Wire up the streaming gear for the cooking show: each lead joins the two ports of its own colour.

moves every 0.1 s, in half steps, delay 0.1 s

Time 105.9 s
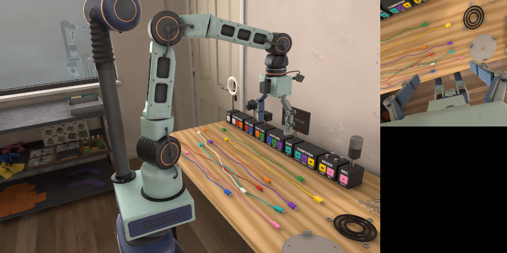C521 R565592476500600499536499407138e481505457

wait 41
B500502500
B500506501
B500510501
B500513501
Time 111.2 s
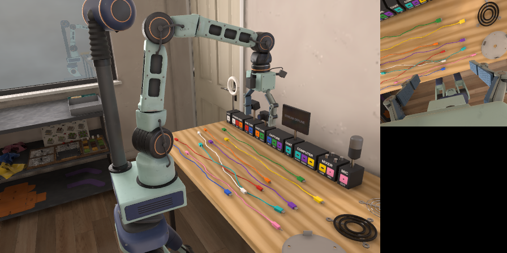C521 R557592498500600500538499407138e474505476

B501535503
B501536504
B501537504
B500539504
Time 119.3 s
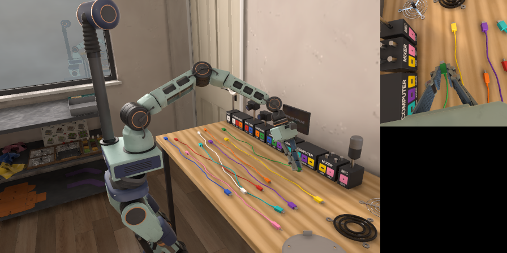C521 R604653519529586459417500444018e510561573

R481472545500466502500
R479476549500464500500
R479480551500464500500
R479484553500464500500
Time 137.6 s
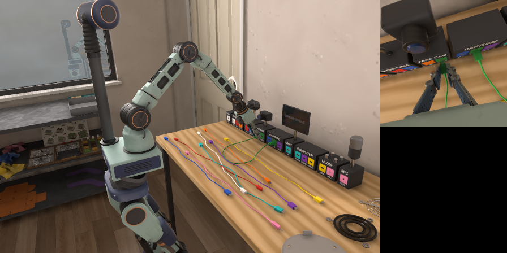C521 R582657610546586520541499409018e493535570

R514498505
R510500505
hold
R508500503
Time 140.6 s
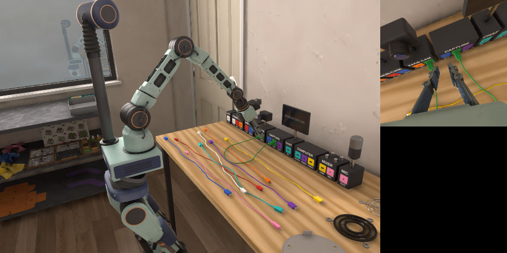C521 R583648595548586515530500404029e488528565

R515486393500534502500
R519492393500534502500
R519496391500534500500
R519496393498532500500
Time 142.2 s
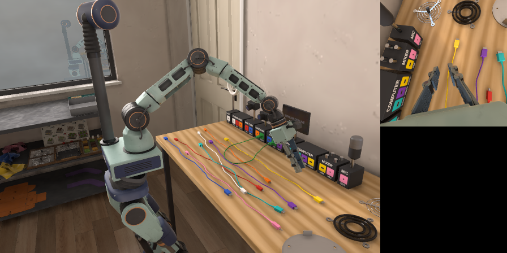C521 R603648501537587467434500425029e507545556

R526526402500530500500
R523530414498526498500
R518530433498520498500
R511522459500512498500
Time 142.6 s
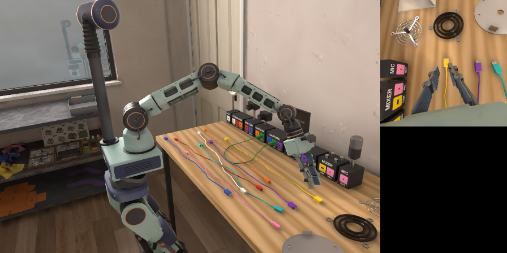C521 R609654480528587460418500443029e518560547

R505516480
R502506494500502500500
hold
hold
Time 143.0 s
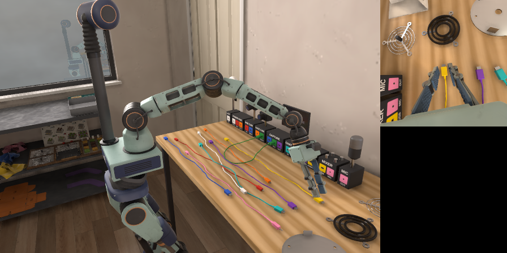C521 R610657474526587458415500448029e520567542

hold
R500504506498506498500
R501512510498514498500
R499524510500516500500
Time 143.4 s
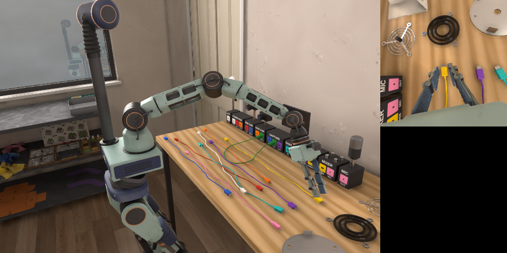C521 R610657474525587457414500449029e520567543

R499532508500516500500
R500526504
R502516502
R500508500
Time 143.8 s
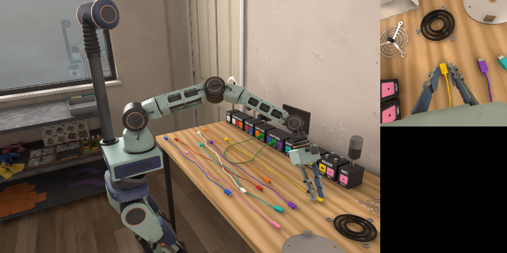C521 R611663476521586454409500459029e522574545

R500504500
R500504500500500500471
hold
hold
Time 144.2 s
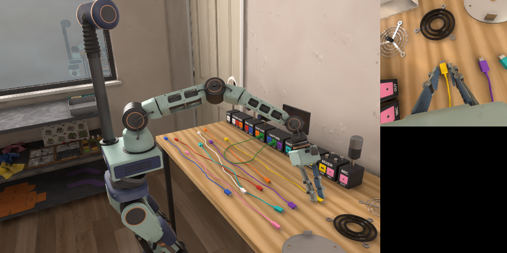C521 R610663476521586454409500459029e522574545

hold
hold
hold
hold
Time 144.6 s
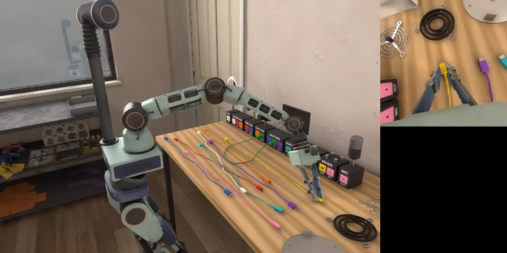C521 R610664476521586454409500459018e522574545

hold
R500494502500498500500
R500482504500494500500
R500470506500486500500
R501464508500478500500
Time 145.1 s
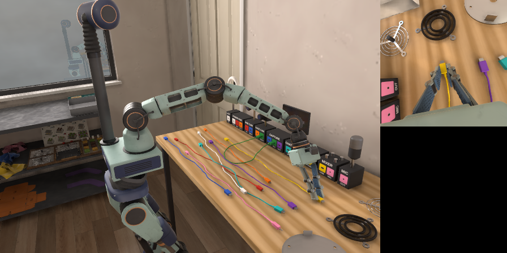C521 R610662476522586454410500457018e522572545

R501466512500470500500
R501470516500466500500
R501474516500466500500
R501474520500466500500
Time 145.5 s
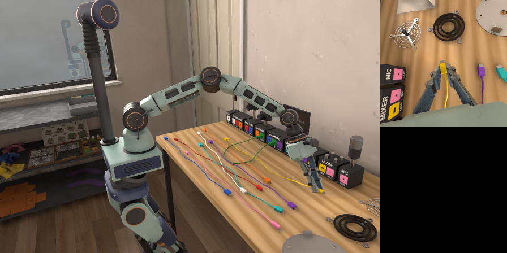C521 R611655479531586460421500439018e518561545

R502476524500464500500
R502480526500464500500
R502482526502466500500
R502484528502466500500
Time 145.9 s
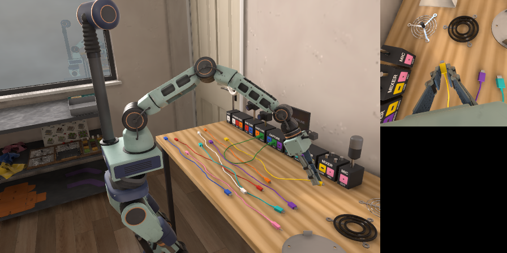C521 R611650484541586469440500420018e513549540

R502488528500464500500
R504490530500464500500
R506492532500464500500
R506492532500464500500
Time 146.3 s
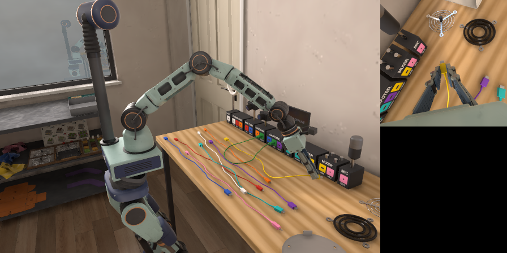C521 R611647490547586481464500407018e508542532

R506496530502466500500
R506498530502466500500
R508502532500464500500
R510504531500464500500
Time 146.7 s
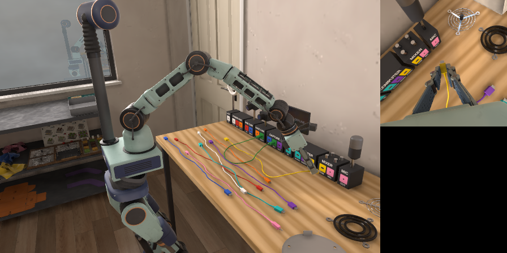C521 R612646497550586494490500401018e505540522

R510508529502464500500
R510510527502464498500
R512510527500466498500
R514514527500466500500
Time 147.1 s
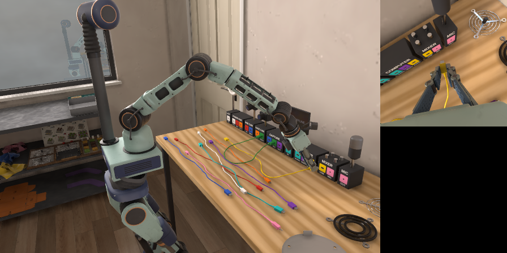C521 R614648504550586509517500401018e505543513

R518518527500470500500
R522524525502476500500
R524528525502486500500
R523530521500494498500
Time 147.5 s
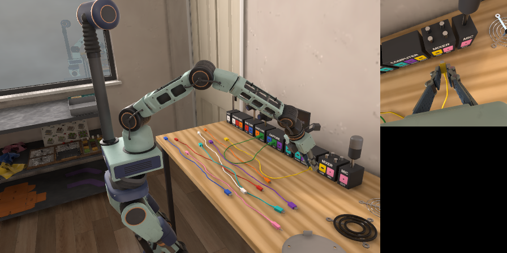C521 R618652510547586520539500408018e509550508

R517522515
R510512507
R504504502
hold
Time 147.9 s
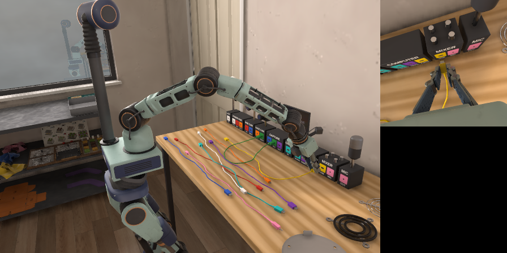C521 R622657513547586521541500409018e512556509

hold
hold
R506500502
R514502505498500502500
R514502507
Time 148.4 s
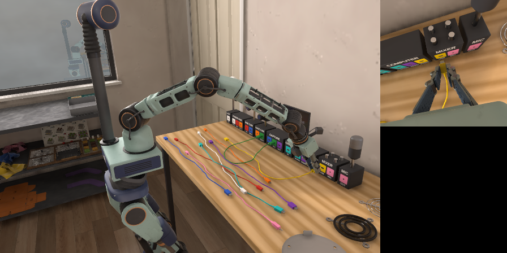C521 R623657513547586521541500409018e512556509

R512502507
R512500503
R512500503
R514502507
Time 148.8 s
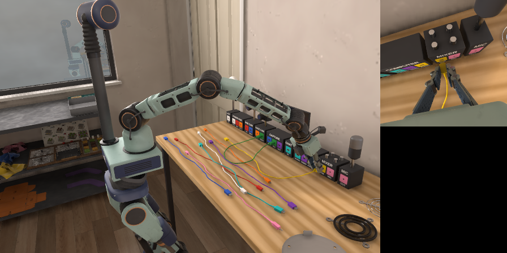C521 R626657515546586520541499409018e514559512

R514502507
R514502507
hold
R512502503
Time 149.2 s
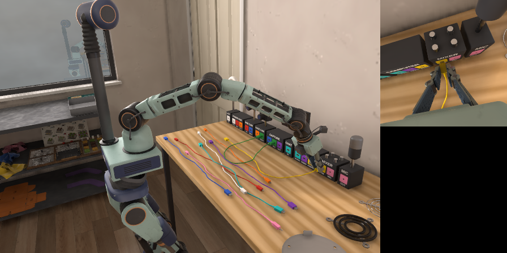C521 R627657515545587520542500409018e516561513

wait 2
R518502507
R523502509
R525502510
R527502510
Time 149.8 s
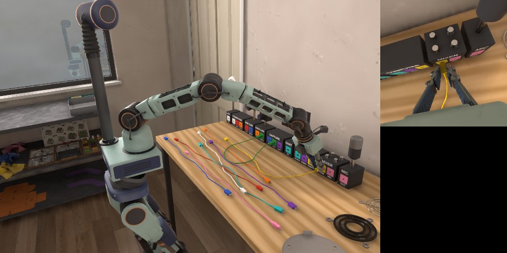C521 R627657515544587520542500409018e516563513

R527502510
R520502507
R510502503
R502502500
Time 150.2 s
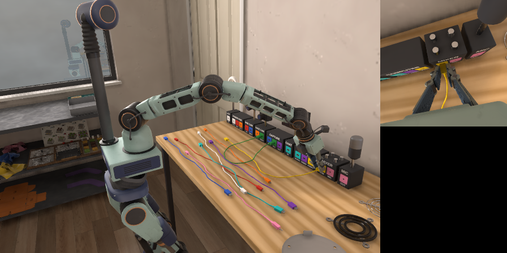C521 R628657516544587520542500409018e517564514

R498502498
R496502496
hold
R496500498
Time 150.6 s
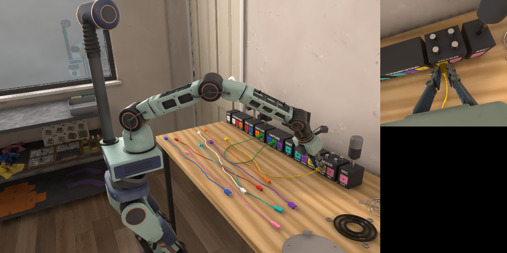C521 R628657516546586521542499409018e516562512

hold
hold
R496500496500502502511
hold
R498500498500500500500
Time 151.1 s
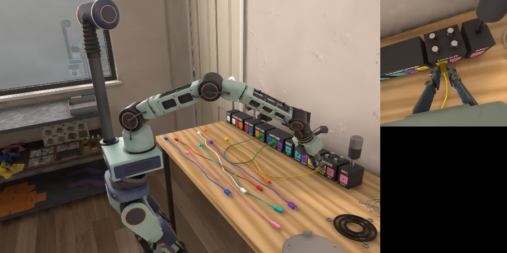C521 R628657515546587520541500409025e516562513

hold
R494496502
R484486505
R469472514500494500500
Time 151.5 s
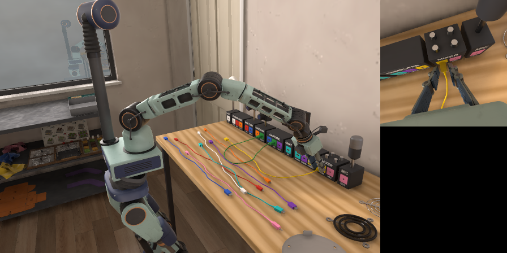C521 R627657516546586520541500409029e515561512

R450464529500486500500e468438502
R439462546500478500500
R434468558500470500500
R436478566500464502500
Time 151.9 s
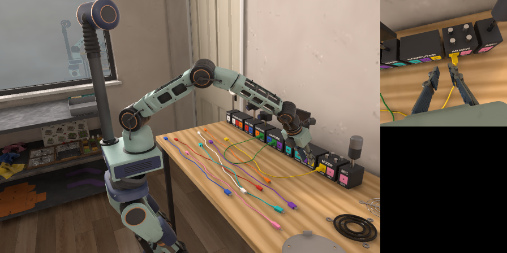C521 R615649523544586526552499415029e509548512

R437484574500462502500
R439488578500462502500
R441490580500462502500
R441492580502464502500
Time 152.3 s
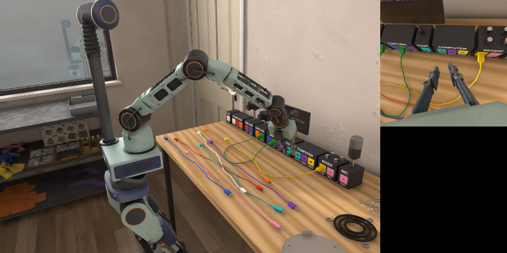C521 R601645539535587536574499432029e502540511

R443496580502464502500
R443498580500464500500
R445500582500464500500
R445500582500462502500
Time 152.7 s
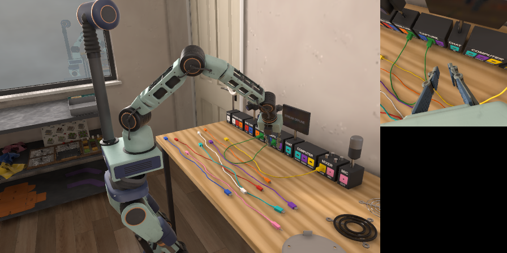C521 R588645556524587544589499455029e499536512

R445502582500464502500
R445502582500464502500
R447502582502464500500
R447506582502464500500
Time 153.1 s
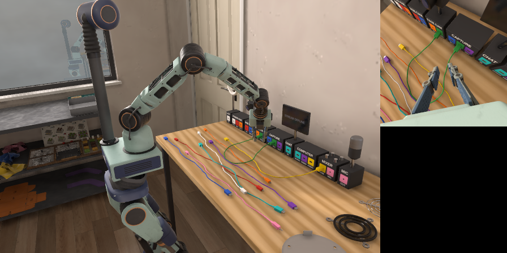C521 R576645574510587549598499481029e500535516

R447508582500464502500
R447508584500462502500
R449510581500464500500
R449512581500464500500
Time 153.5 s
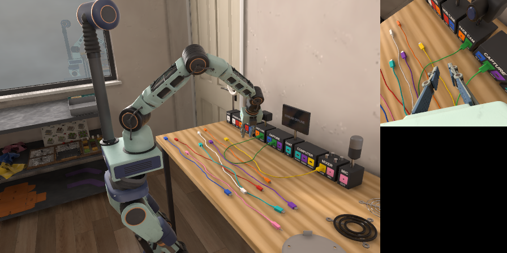C521 R564647592495587550600500509029e502536521

R447514584500464500500
R449518581500464500500
R451522579500464500500
R457524573500468500500
